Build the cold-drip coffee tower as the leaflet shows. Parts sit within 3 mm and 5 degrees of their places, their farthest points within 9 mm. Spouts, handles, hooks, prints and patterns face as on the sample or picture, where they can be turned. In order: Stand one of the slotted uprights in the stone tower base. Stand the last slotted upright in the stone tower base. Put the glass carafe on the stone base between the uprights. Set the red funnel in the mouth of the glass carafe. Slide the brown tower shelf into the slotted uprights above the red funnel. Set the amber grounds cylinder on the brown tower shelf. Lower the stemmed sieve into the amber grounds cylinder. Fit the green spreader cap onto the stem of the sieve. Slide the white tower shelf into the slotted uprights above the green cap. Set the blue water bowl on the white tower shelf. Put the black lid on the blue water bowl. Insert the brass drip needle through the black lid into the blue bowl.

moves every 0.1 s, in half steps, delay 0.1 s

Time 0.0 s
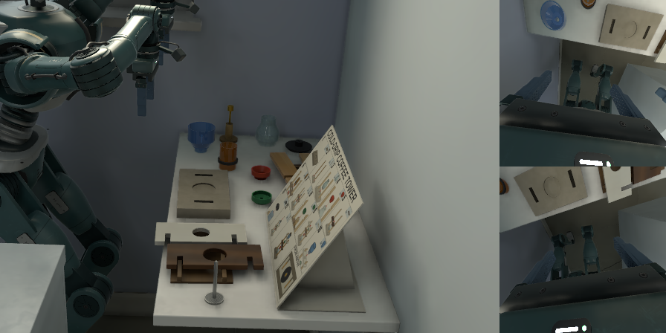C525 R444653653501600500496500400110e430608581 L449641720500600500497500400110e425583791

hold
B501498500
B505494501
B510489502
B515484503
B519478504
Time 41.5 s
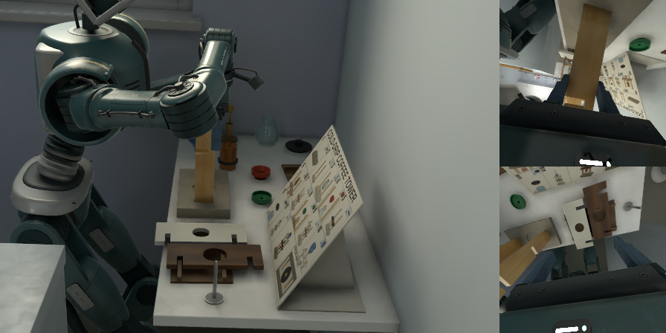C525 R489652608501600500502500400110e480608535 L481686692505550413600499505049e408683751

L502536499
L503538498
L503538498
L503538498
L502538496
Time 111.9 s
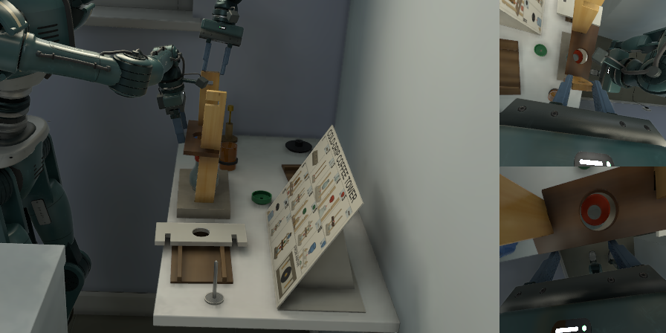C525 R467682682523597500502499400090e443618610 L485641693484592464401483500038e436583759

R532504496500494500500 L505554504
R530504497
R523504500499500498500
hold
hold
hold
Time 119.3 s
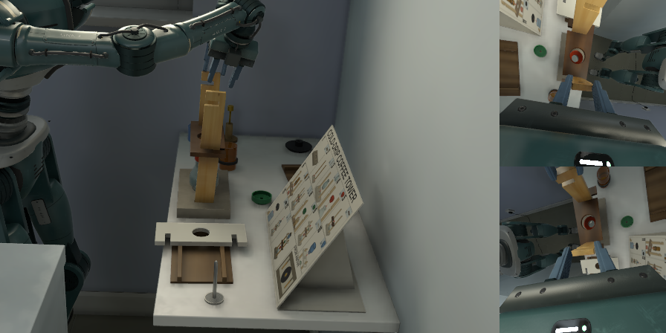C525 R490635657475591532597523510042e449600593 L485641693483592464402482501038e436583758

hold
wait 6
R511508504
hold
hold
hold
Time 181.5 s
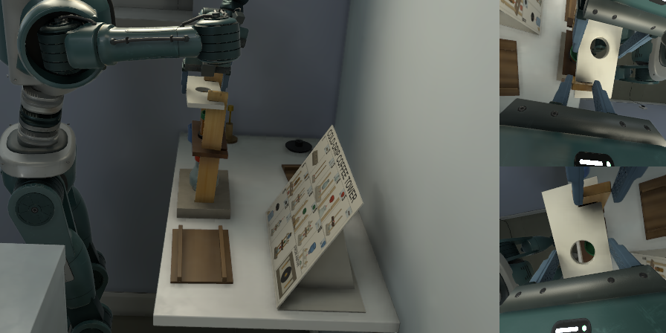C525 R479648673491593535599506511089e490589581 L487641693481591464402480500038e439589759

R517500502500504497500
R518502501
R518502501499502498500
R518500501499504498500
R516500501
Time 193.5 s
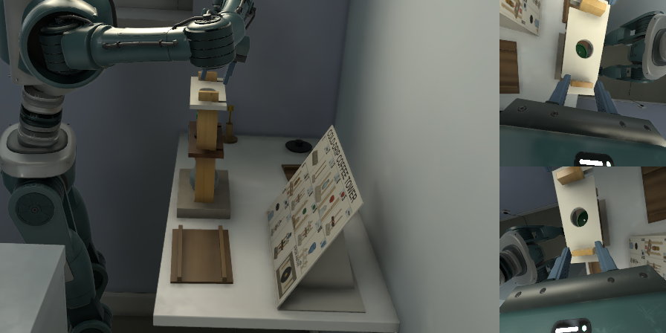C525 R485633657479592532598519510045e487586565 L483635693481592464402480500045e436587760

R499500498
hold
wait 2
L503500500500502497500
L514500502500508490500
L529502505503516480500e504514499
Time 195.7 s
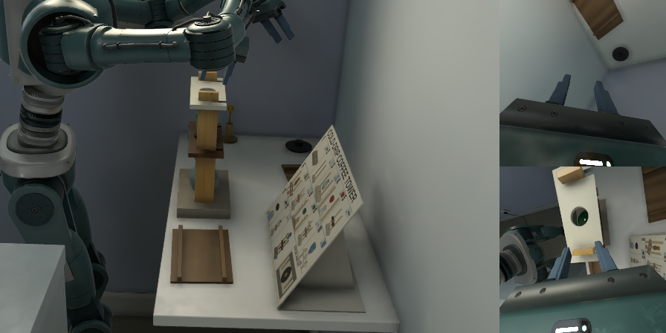C525 R485633656479592532598519510045e487586565 L534627737561579509443536574045e440620754

L505502529510498497500e498512497
L501502512
L500500503
hold
hold
hold
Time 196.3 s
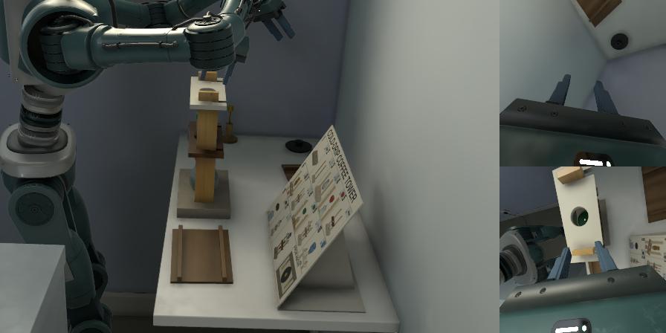C525 R485633656479592532598519510045e487586565 L535627741562578513443533575045e439622754

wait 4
L500498500e504508492
Le510526477
Le518538464
Le517542457
Le519538453
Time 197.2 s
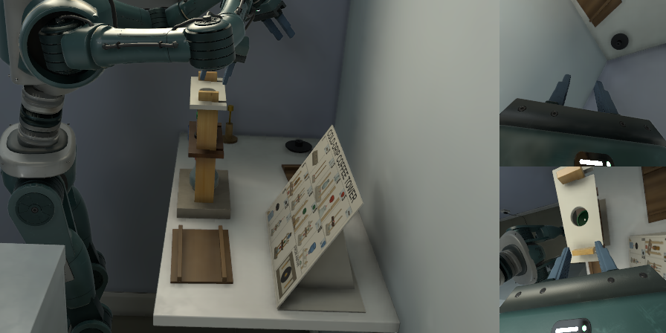C525 R485634656479592532598519510045e487587565 L535626740562578512443533575045e442629747

L501502502e519534450
Le520532447
Le518526448
L498502501
Le503506488
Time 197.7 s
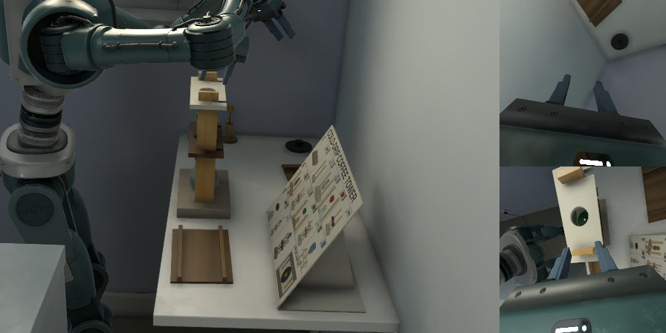C525 R485633656479592532598519510045e487587565 L535627740562578512443533575045e447636735

hold
hold
R500498500 L498502501502498499500
R502480496 L480512507504496499500
R507460490e494480492 L458524515510492500540
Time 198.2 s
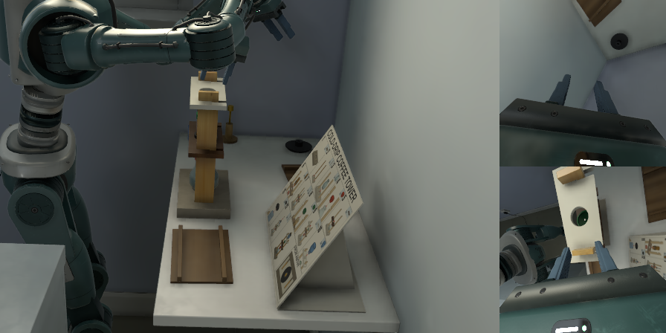C525 R485633656478592532598519510045e486586565 L534627741562577514443532575045e446638735

R518448468e487476477 L436538522517488499540
R531444446e481480462 L418550528521484501540
R541448428e477488454 L409554530523480500540
R543454421e476494453 L406554529524480499540
R543458419e476496456 L405552528526480500532
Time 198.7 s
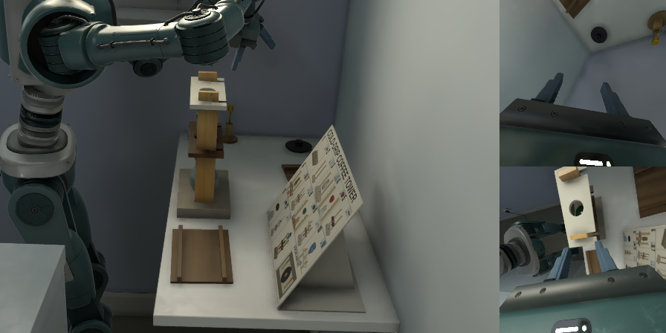C525 R493619644479592533598519510045e481582554 L514639747559573535433520571080e427652741

R541462418e477496460 L405552528526478500500
R535466425 L405552528526478500500
R530470437 L407552526527478499500
R521478456497500500500 L411550526527478499500
R512488476 L421542525524480502500
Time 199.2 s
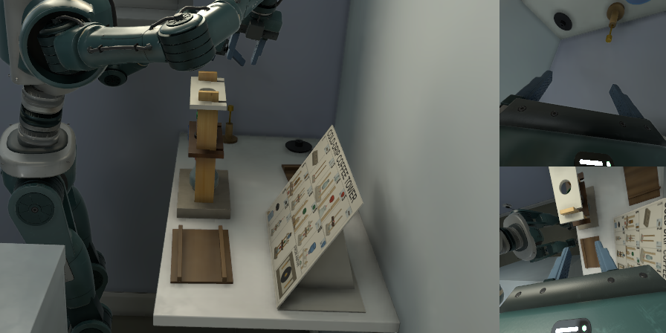C525 R502610624479592533598519510045e476581546 L488652754550560562420504560108e401660746

R505496491 L443530518517484502500
L467516510510490500500e470506498
L487508503
R500500500
hold
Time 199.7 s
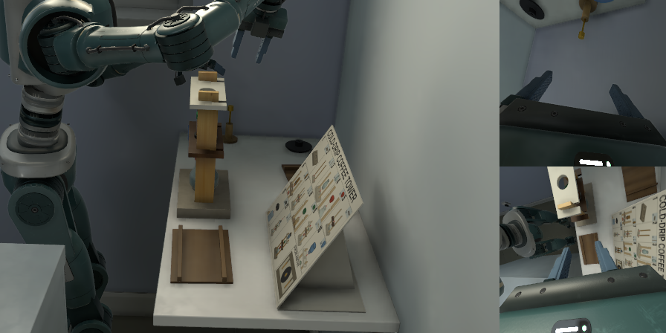C525 R503609622479592532598519510045e476581546 L477658757544552573415498552108e392660747

hold
R500504500 L500504500
R500512500e499508498 L500512500e500512500
R500524500e500522500 L500524500e503526500
R500536500e500536500 L500536500e503538500
R500546500e500544500 L501546502e500542500
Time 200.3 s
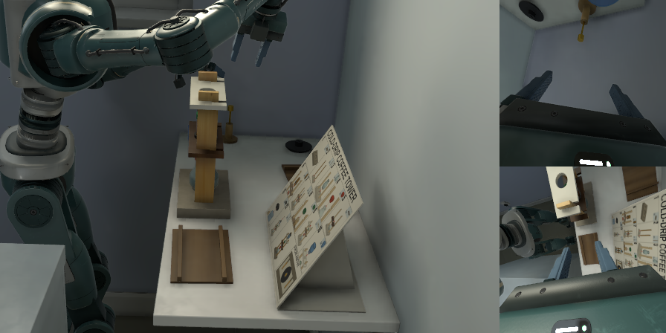C525 R503612622479592532598519510045e476586546 L477662757544553573415498552108e393665747

R500554500e500548497 L500554500e494544499
R500550500e500546497 L500550500e496542498
R500544500e500542500 L500542500e500540500
R500540500e500540500 L500540500e500540500
R500538500e500540500 L500538500e503540500
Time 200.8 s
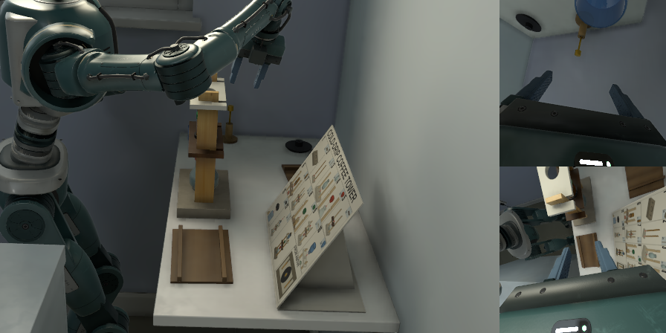C525 R503626622479592532598519510045e476598545 L478675757544552573415498552108e392677747

R500538500e500540500 L500538500e502542499
R500540500e500540500 L500540500e500542500
R500542500e500542500 L500544500e500542500
R500540500e500542500 L500542500e501542502
R500542500e500542500 L500542500e500542500
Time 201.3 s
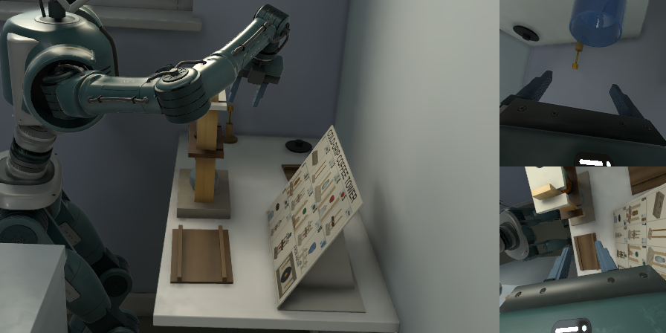C525 R503637622479592532598519510045e476609545 L478686757544553573415498552108e392688747

R500542500e500542500 L500542500e500542500
R500542500e500542500 L500542500e500542500
R500536500e500540500 L500536500e503542500
R500526500e500534503 L500524500e508538501
R500512500 L500512500
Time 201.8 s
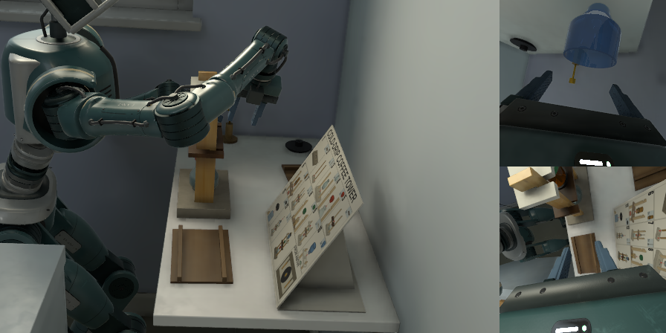C525 R503647622479592532598519510045e476620546 L478697757544553573415498552108e393699747

hold
hold
hold
hold
R500502500 L497520500
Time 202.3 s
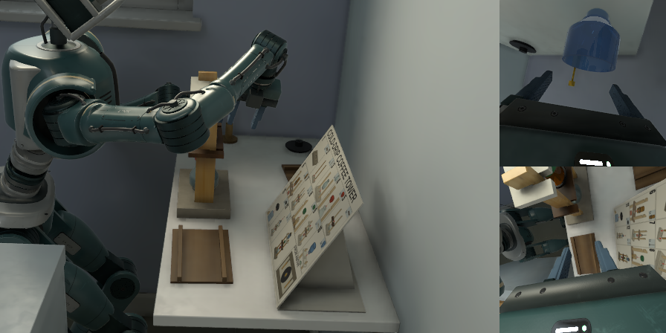C525 R503648622479592532598519510045e476620546 L478697757544553573415498552108e393700747

L496542501
L496552501
L498552501
L500542500
L500528500
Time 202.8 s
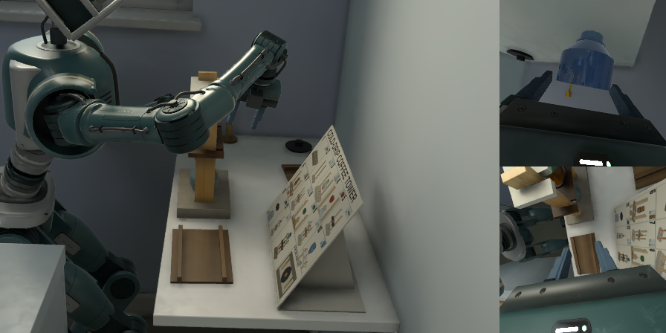C525 R503648622479592532598519510045e476620546 L477708757544552573415498552108e387701746

L499514498
hold
hold
L500500500500500503474
hold
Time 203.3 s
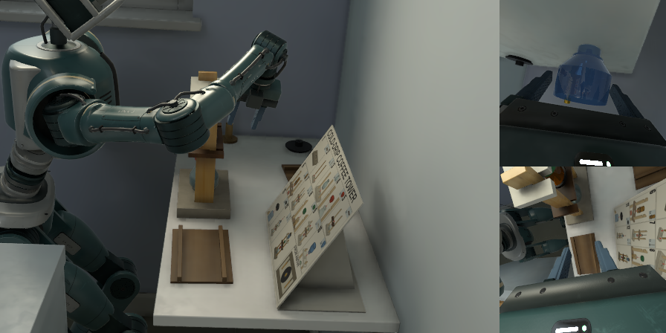C525 R503648622479592532598519510045e476620546 L477711757544553573415498553106e386701745

L501500502500500500500
hold
L500500500
hold
L500500500500500500496
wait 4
L502478499
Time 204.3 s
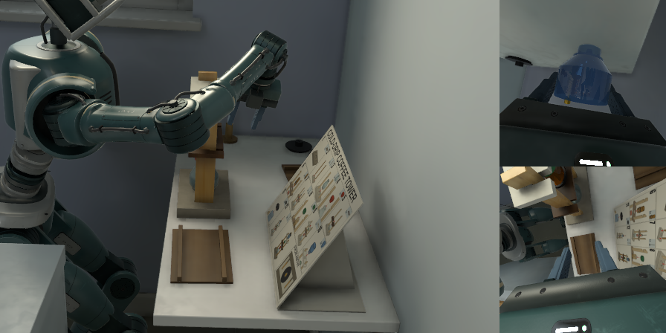C525 R503648622479592532598519510045e476620546 L477711757543553573415497552084e387701745

L505452496500506500500
L516426488500518500500
L527410479502530499500
L541406471502536499500e540480522
L549410462500538500500
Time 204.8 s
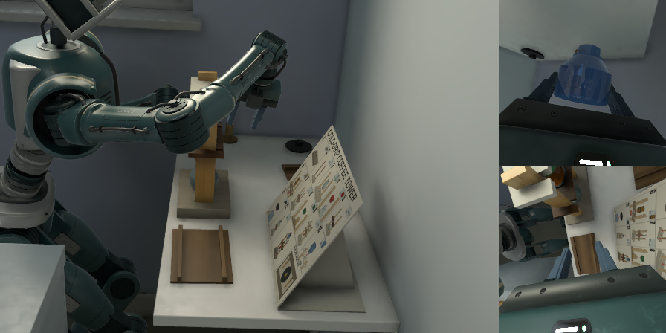C525 R503648622479592532598519510045e476620546 L481694754554553565424497565084e394697751

L554414459500536500500
L554416456500536500500
L553420451499538498500
L549420449499538498500e566474500
L545420447500538500500e569472495
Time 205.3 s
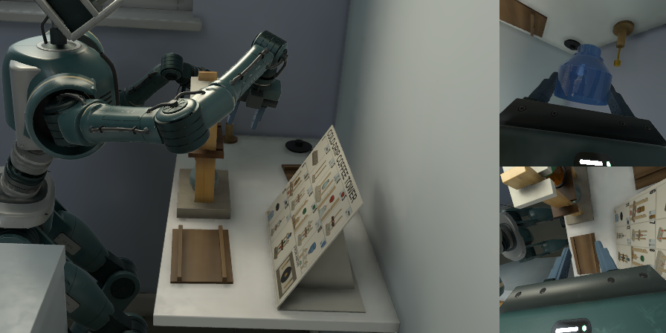C525 R503648622479592532598519510045e476620546 L496672742573554543451497587084e412690753

L542420443500538500500e571468493
L536422439500538497500e562454505
L528424435500538497500e550434522
L523426432500538500500e545424526
L519428430498536501500e541424521
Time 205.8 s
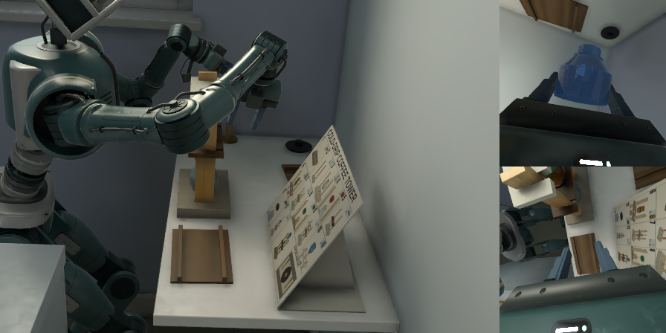C525 R503648622479592532598519510045e476620546 L506651726583554515484497599084e429675756

L511432426500536500500e542436505
L504434424500538500500e537440502
L496438420499538498500e538448491
L491442419497536500500
L483448415500538500500
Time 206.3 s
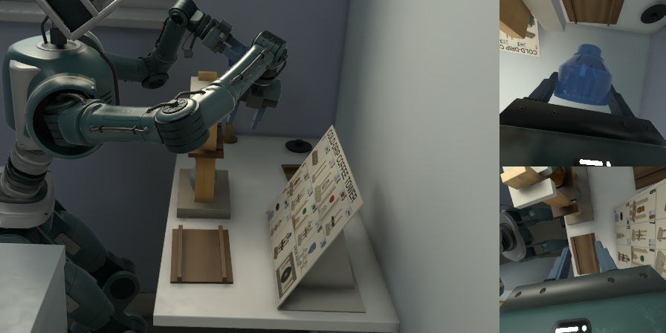C525 R503648622479592532598519510045e476620546 L508633705583554485519498598084e440660754

L473456415500538500500e527458486
L461472416500536500500e518464491
L449486421500536500500
L440502425498538501500
L436514433497536500500
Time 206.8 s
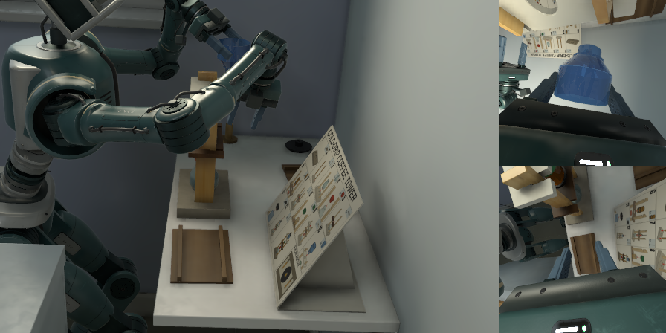C525 R503648622479592532598519510045e476620546 L498625682572555458551498586084e446654750

L442522451499530498500
L453522465500524500500
L469516479500516500500
L481510489500510500500
L492504496
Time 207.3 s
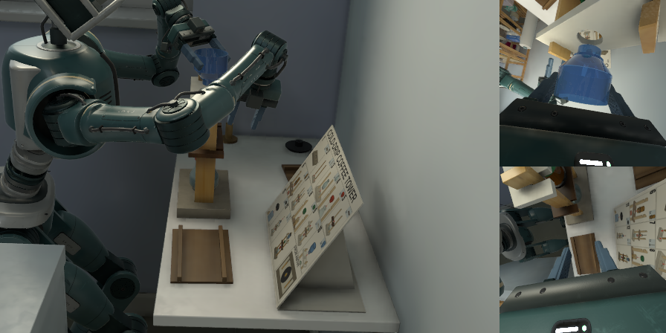C525 R503648622479592532598519510045e476620546 L486630672561554442569499572084e445659750

hold
hold
hold
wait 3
L501512502
L501526502
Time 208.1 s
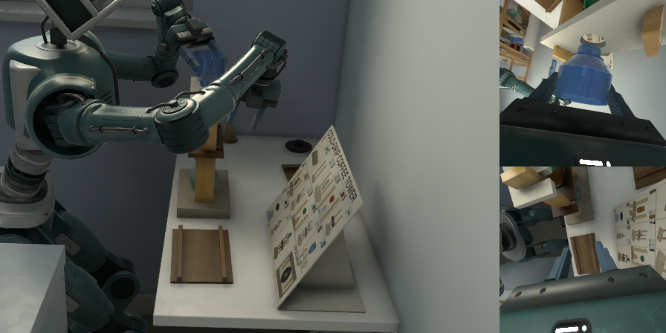C525 R503648622479592532598519510045e476620546 L485631671560554442570499571084e444660750

L500528503
L498524501
L500520500e492520499
L500516500
L500508500
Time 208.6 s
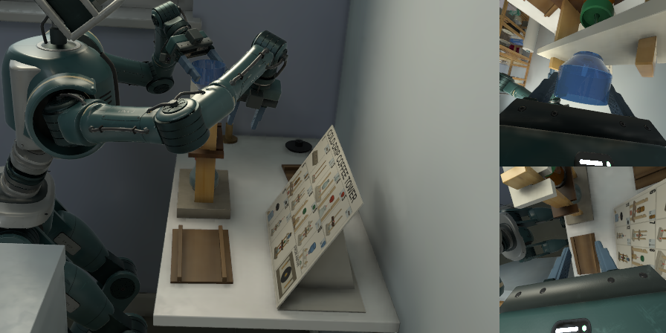C525 R503648622479592532598519510045e476620546 L485638672560554441570499571084e441665751

L500502500
hold
hold
L500502500500500500512
hold
hold
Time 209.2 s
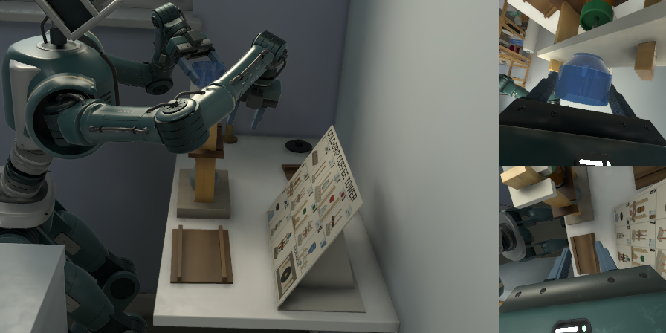C525 R503648622479592532598519510045e476620546 L485638672560554442570499571097e441665751

hold
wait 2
L500476500
L500452500
L506434498
L519428495500498500500
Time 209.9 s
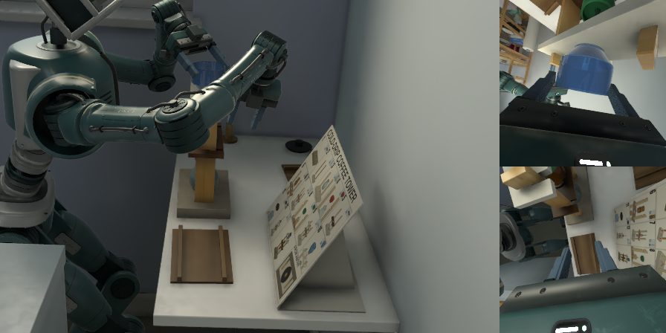C525 R503648622479592532598519510045e476620546 L486631672561554442570499571096e445658749

L554450489500494500500
L588480483500492500500e534482462
L605508482500490500500
L606524484500488500460
L605534489499486498460
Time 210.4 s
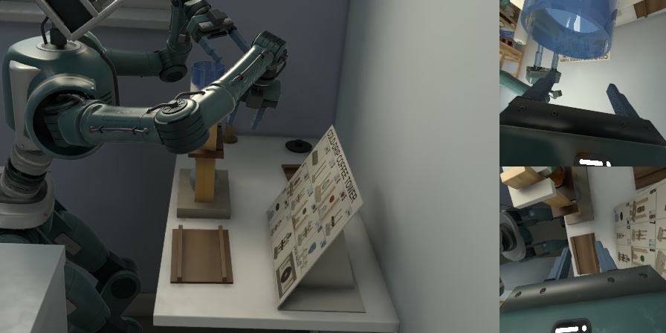C525 R503648622479592532598519510045e476621546 L505624668564555446565499576096e453652741

L603542496499486498460
L600550509499484498465
L595556522499482498500
L586562537500482500500
L581566549502480499500
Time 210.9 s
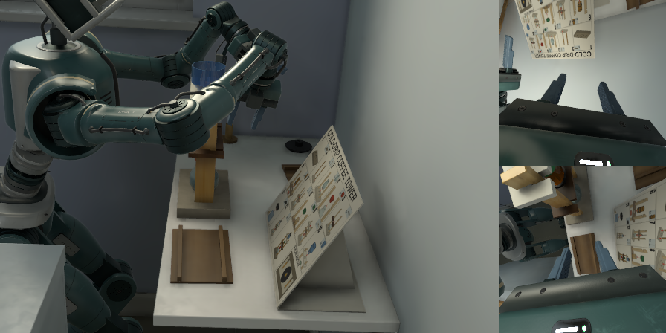C525 R503648622479592532598519510045e476621546 L531636671571554455554499584052e454657737

L570570562502478499500
L558570569499478498500e483536508
L549568576499478498500e479524521
L542568581500476500500e476512531
L533566586500474500500
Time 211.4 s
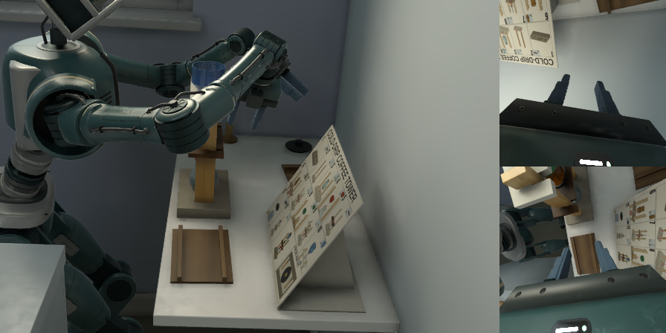C525 R503648622479592532598519510045e476620546 L547655689579554470537498593048e450663741

L527566588500474500500
L522564591500474500500
L519564594500472500500
L515564595500470500500
L512562594502468499500
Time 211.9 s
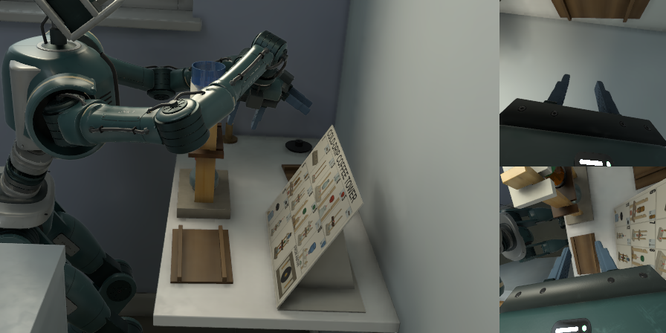C525 R503648622479592532598519510045e476620546 L554672713584554491512498599048e443669746

L509562594502468499500
L508562595500468500500
L506560596500466500500
L506562596500464500500
L505562595500464500500e501520484
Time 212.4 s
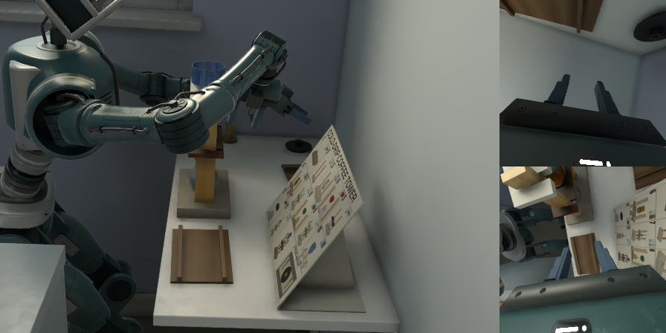C525 R503648622479592532598519510045e476620546 L555689739583553517482497598048e439675747

L505564595501464502500
L504562593500462500500
L500560588500462500500
L498550572500468500500
L500538556500474500500
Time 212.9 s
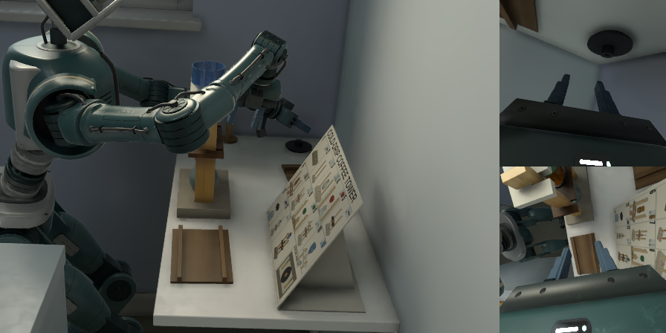C525 R503648622479592532598519510045e476620546 L556706764572554544450497587048e442677741

L500526536500482500500
L499514518500490500500
L499504508
hold
L500500500
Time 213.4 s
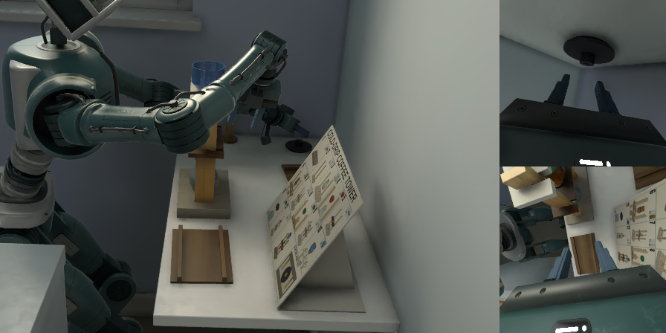C525 R503648622479592532598519510045e476620546 L555710771567553552440497580048e444676739

hold
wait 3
L500516497
L500530497
L500540500
L500540500
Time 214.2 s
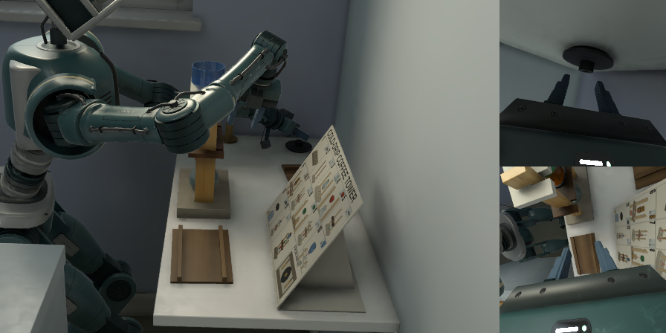C525 R503648622479592532598519510045e476620546 L556715771567553552441497580048e444677737

L499532498
L500520500
hold
L500502500
L500502500501500502473
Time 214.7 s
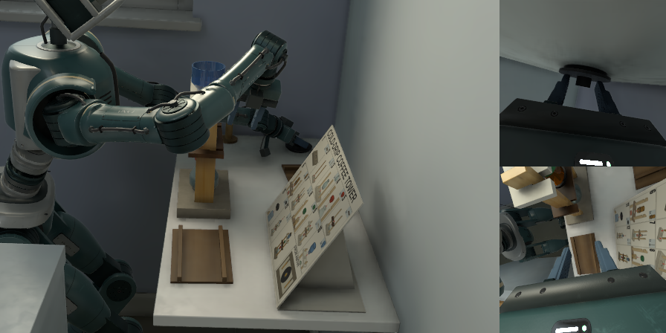C525 R503648622479592532598519510045e476620546 L556720771567553551441497580048e445678735

hold
L500502500500500500500
hold
hold
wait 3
L499478498
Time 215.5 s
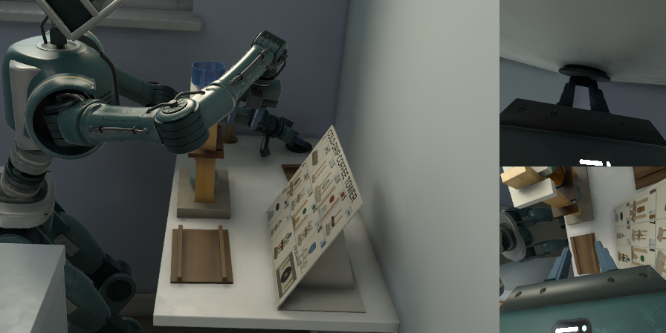C525 R503648622479592532598519510045e476620546 L556720771567553552441497580025e445678735

L501452494500502500500
L505422481500506500500
L509406463500510500500
L511402446500512500500
L514410433500514500500
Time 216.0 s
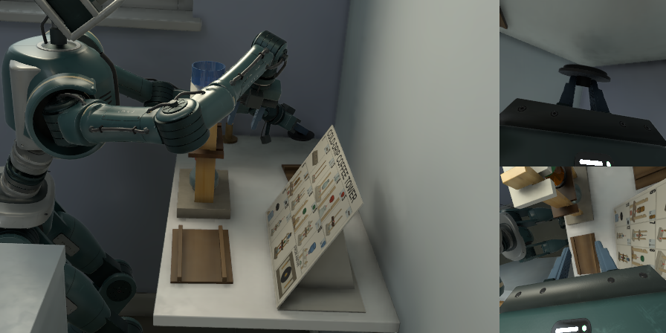C525 R503648622479592532598519510045e476620546 L557703765570553548445497583025e444675740

L514416426500514500500
L511418423500516500500
L507418421500518500500
L502420420500518500500
L496418420500518500500e514484489
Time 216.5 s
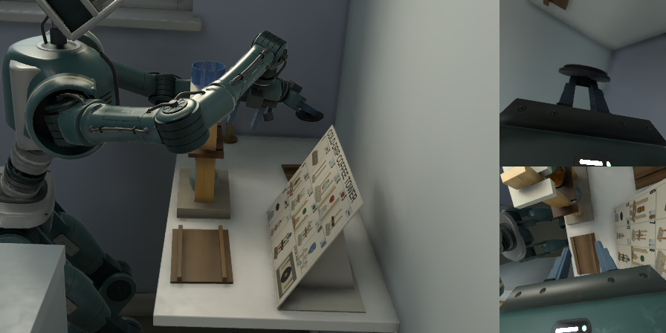C525 R503648622479592532598519510045e476620546 L560680745576554537457497590025e448669739

L489420420500518500500
L485420421500520500500
L479420420500522500500
L473422422500522500500
L469424423500524500500
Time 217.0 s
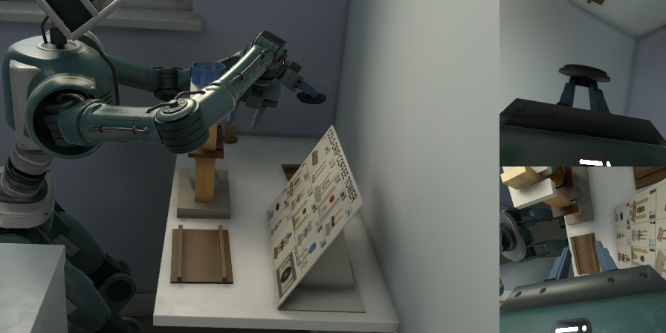C525 R503648622479592532598519510045e476620546 L556659723581554523475497597025e451664738

L466424423500524500500
L461424424498526501500
L457426425498526501500
L453426425500528500500
L447430427500528500500e513476487
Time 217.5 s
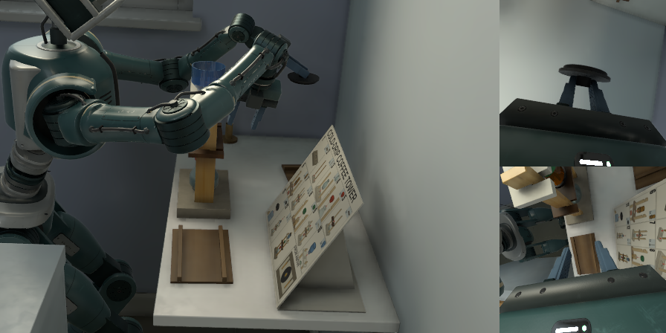C525 R503648622479592532598519510045e476620546 L546638702584554503498497600025e455655736

L441432430500528500500e513476485
L433438430500530500500
L426442433500532500500
L416454441498532501500e500478507
L406464446498534501500e491474527
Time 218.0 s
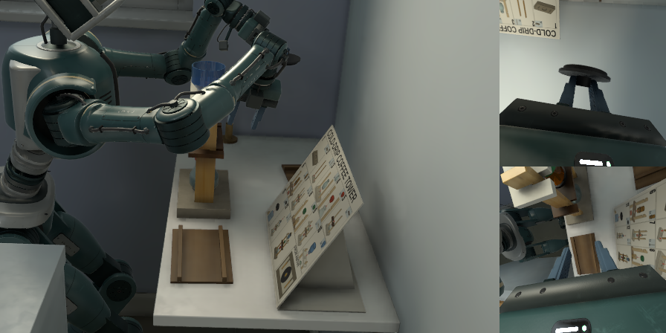C525 R503648622479592532598519510045e476620546 L528621683582554479526498597025e457649734

L397480458500534500500e480476546
L390494469500536500500
L387508478498536501500
L392518487500536503500
L405524495500532503500
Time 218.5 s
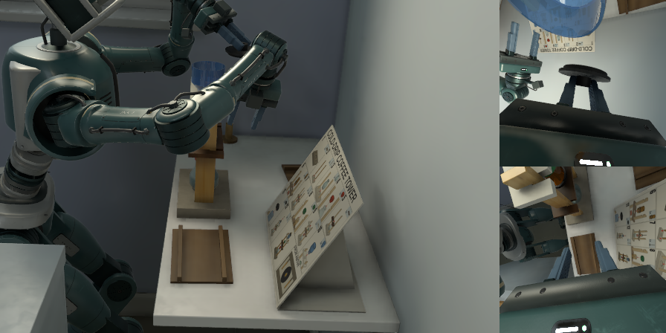C525 R503648622479592532598519510045e476621546 L499618673571554454556498583025e452649744

L424524500498526501500
L451518502498518501500
L473510501500510500500
L490504500500504500500
L497502500
